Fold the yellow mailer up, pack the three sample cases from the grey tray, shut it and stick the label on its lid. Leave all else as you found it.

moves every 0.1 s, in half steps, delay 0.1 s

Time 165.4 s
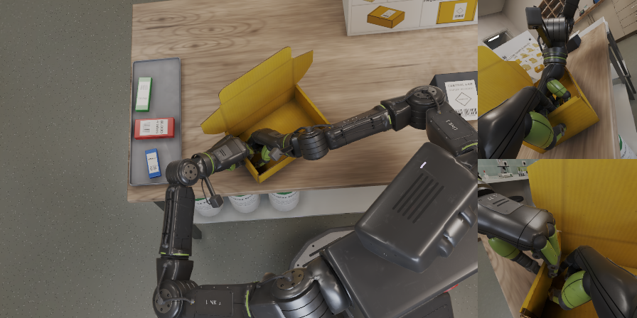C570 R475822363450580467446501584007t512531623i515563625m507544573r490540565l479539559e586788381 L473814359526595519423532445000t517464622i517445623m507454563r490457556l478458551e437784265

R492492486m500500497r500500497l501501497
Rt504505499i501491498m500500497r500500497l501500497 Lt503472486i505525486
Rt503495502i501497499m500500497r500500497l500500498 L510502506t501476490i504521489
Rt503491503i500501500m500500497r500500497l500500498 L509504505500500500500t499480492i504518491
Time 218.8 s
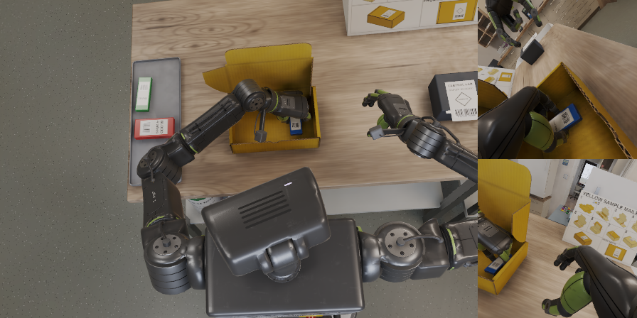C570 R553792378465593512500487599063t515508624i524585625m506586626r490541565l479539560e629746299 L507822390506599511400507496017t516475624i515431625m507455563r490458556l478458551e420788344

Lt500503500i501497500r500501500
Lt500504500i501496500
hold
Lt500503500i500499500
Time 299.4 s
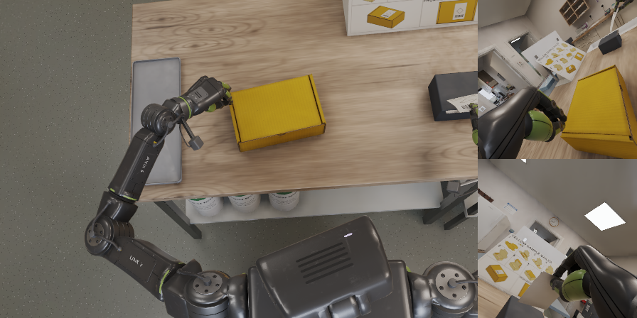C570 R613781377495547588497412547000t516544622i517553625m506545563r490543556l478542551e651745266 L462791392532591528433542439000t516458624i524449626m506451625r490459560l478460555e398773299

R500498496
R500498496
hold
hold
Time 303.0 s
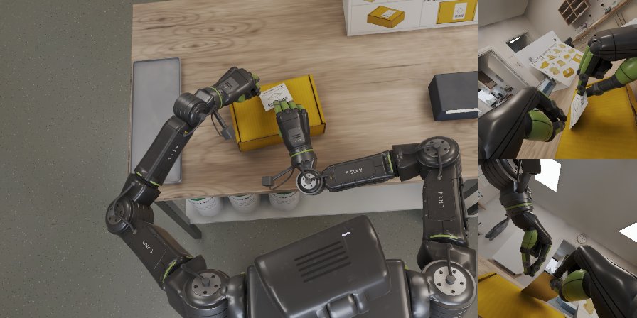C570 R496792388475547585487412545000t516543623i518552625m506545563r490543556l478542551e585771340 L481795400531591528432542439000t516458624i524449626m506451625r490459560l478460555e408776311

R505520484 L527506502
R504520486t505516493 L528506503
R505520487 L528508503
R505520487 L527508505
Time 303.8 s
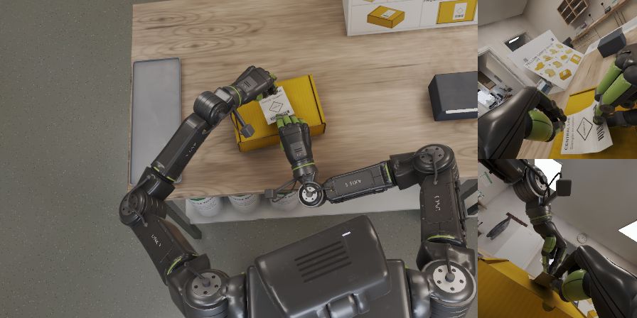C570 R497802383475547585487412545000t516543623i518552625m506545563r490543556l478542551e584777338 L492799402531591528432542439000t516458624i524449626m506451625r490459560l478460555e415780316

R501500498 L503524499
L501524498t500499499
L501512498
hold
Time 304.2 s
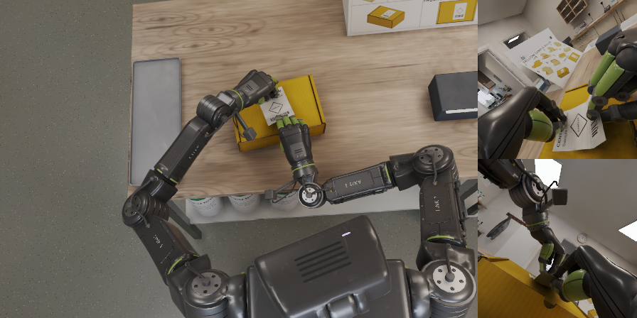C570 R497802383475547585487412545000t517543623i518552625m506545563r490543556l478542551e584778338 L492804402531591528433542439000t516458623i524449626m506451625r490459560l478460555e416782315

Lt500494498i499504499m500502499r500499499l500499498
Lt500498499i499502499m500500499
Lr500500499l501500499
Lr500501500l501500501
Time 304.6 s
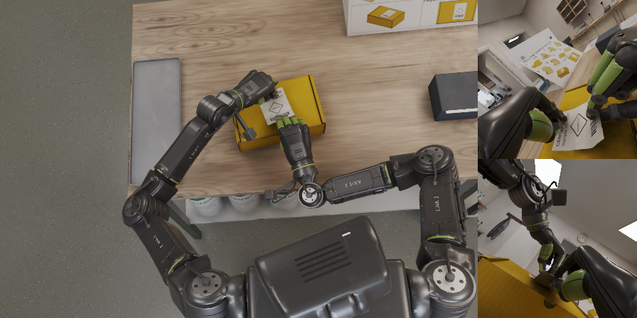C570 R497802383475547585487412545000t517543623i518552625m506545563r490543556l478542551e584778338 L492804402531591528433542439000t515458623i523451625m506451624r490458559l478459553e416782315

L502498497r500501501
R504498498 L505496496t500498499l500500501
hold
hold
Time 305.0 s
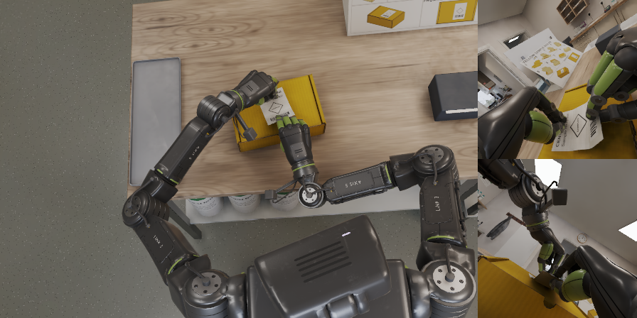C570 R497802383475547585487412545000t517543623i518552625m506545563r490543556l478542551e584778338 L492804402531591528433542439000t515459623i523452625m506451624r490459560l478460554e416782315

Lt500498499i501499500
hold
R500496500500502500500
R496496500500508500500
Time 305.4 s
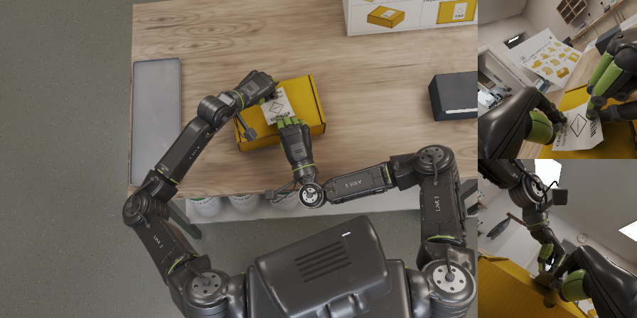C570 R497802383475547585487412545000t517543623i518552625m506545563r490543556l478542551e584778338 L492804402531591528433542439000t515460623i524452625m506451624r490459560l478460555e416782315

R491496499500514500500e468506502 Lm500501500
R489496498500514500500
R490496501500514500500
R493498500500514500500
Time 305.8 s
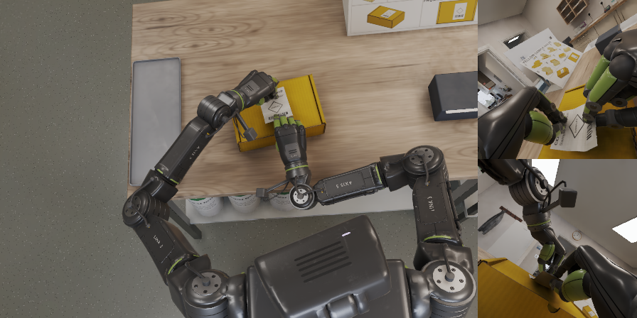C570 R495802384484547587492412546000t517543623i518552625m506545563r490543556l478542551e577780338 L492804402531591528433542439000t515460623i524452625m506452624r490459560l478460555e416782315

R494498499500510500500
hold
hold
hold
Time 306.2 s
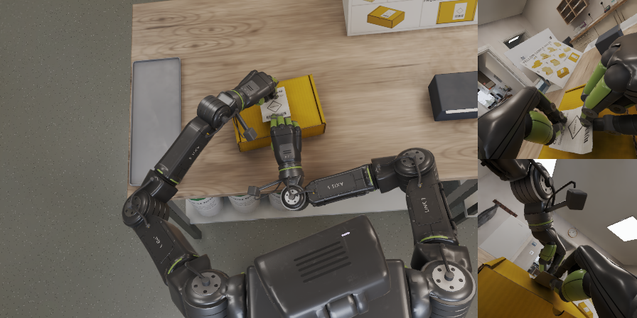C570 R494802384488547587494412547000t517543623i518552625m506545563r490543556l478542551e575781337 L492804402531591528433542439000t515460623i524452625m506452624r490459560l478460555e416782315

hold
L501498498
L501500498
L501502498
L502502497
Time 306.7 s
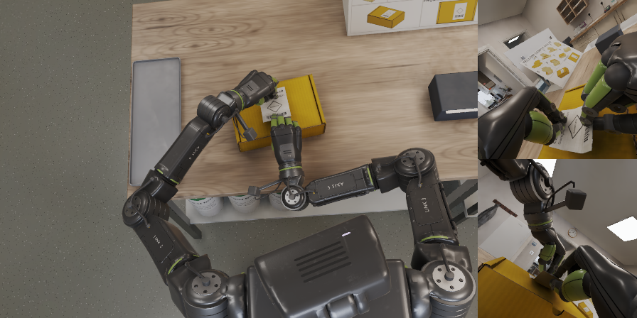C570 R494802384488547587494412547000t517543623i518552625m506545563r490543556l478542551e575781337 L492804402532591528433542439000t515460623i524452625m506452624r490459560l478460555e416782315

L502504497t499498499
Lt500493497i500501499m500503499r500500501
Rt505515494i504477488 Lt500490496i499502498m500504498r500499499l500500499
Lt501485493i499505497m500507496r500499497l500499498
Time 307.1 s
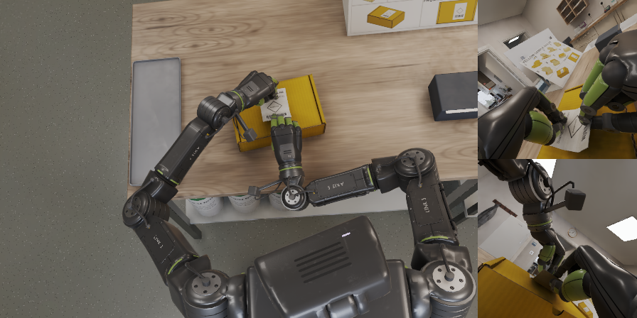C570 R494802384488547587494412547000t517543623i517552625m506545563r490543556l478542551e575781337 L492805402532591528433542439000t515459622i524453625m506452624r490459560l478460554e416782315

Lt500494498i500500499m500502499
Lt499501500i501497501m500499501r500499497l500499498
Lt499501500i501496501r500500499l501500499
Rt503512495i503483492 Lr500500501l501501501
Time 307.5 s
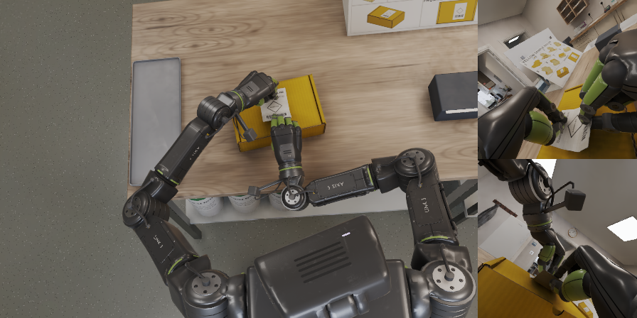C570 R494802384488547587494412547000t517542623i517552625m506545563r490543556l478542551e575781337 L492805402532591528433542439000t515459622i524452625m506451625r490458557l478459552e416782315

R502496497t501504499i501494498 L501502498t501487494i499504497m499506496r500501503l501501502
R502494497t500499500i499501500 Lt503474486i497511494m498513492r500500502
R502494497t500497500i499503500 Lt504468481i496513492m498515490r499500499l500499500
Rt500495500i499505500 Lt503476487i496506496m498511493r499499497l500499498
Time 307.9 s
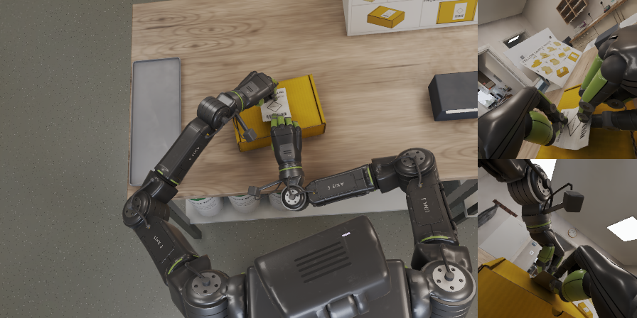C570 R494801384488547587494412547000t517541623i516554625m506545563r490543556l478542551e575781337 L492805402531591528433542439000t515455620i524454624m507453624r490458559l479459554e416782315

R502494497t499488500i498512499m500500502r500499502l501499504 L504500498t504471483i495511493m497514491
R502494497t498486501i498510500m500499507r500498506l500499503 Lt504471483i497516491r500499498l500499498
R502494497t498487500i499506500m500499505r500499505l501498506 L504500498t504471483
Rt498492500l500500503 L504502498t504471483i496516492
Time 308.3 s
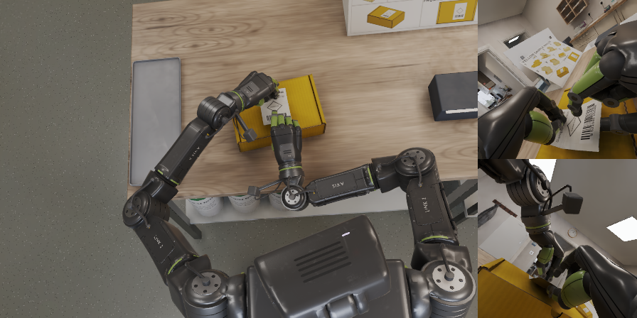C570 R494801384488547587494412547013t516526624i515564625m507543568r490541561l478540555e575780337 L492805402532591528433542439000t515454620i523452624m507453623r490457556l478458551e416782315

Rm500499504r500500502l500500503 Lt505471483
Rr500500502l500500502 Lt505470483i496517491
Rt498501500r500500502 Lt504474485i497516492m497513492r500499499l500500499
Rm500500502r500500502 Lt502481490i498511495m498509495r500499498l500499498
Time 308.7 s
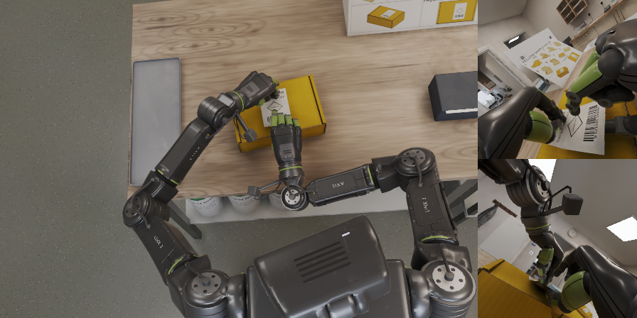C570 R494801383488547587494412547016t515523624i515564625m507542572r490541564l478540558e575780338 L492805402531591529433542439000t515453621i522450625m507452624r490457556l478458551e416782315

R503496495t499503500m500501502l501500501 Lt501489494i500507497m498505497r500499498
R506496485t499503500r500499501 Lt499497498i502504499m497501500r500499498l500499498
R508494475t499503500r500499501l501499501e510522487 Lt498506501i501498501m497497502l500500499
R509494468t499503500e509528485 L501502498t499506501r500501502l501501502
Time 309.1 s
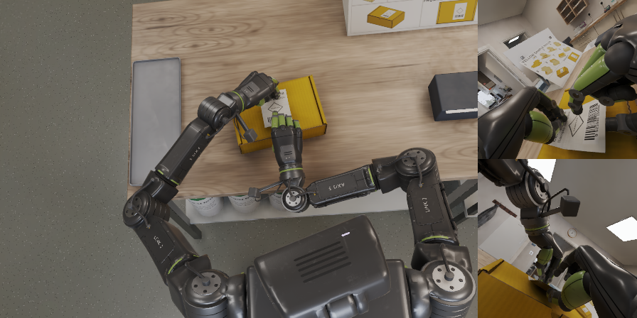C570 R495800381488547587494412547013t514526624i515564625m507543574r490541565l479539559e576782336 L492805402532591528433543440000t515455621i525450626m505452624r490456554l477457548e416782315

R511492465t500503500e512526484 Lr500501504l501502504
R532482458502500501500e534522483 Lt501492496i498506497m499504498r500502505l501502505
R560470454 Lt503478489i495514493m499511493
R582468472 Lt504469483i494518491m499515490r499500500l501500500
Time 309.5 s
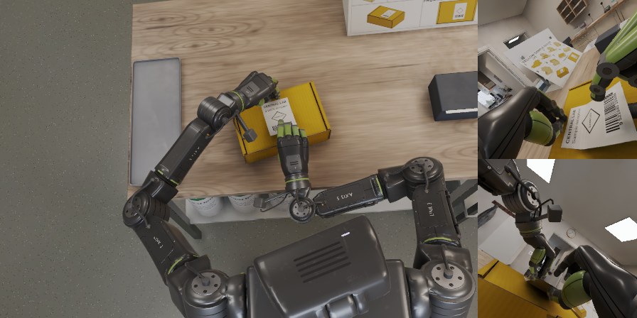C570 R502797373488547588494412546010t514528624i515564625m507543574r490540566l479539560e583786333 L492805402532590529433543440000t516453619i525451625m506451624r490458559l478459553e416782315

R593474500e590472493 Li494516492r500499498
R599476514t501501500e598462488 Lt503472484r500499498l500499498
R600478520e600458480 Li495520490r500499498
R597478520t501500500e599456470 Li496520490m496514492
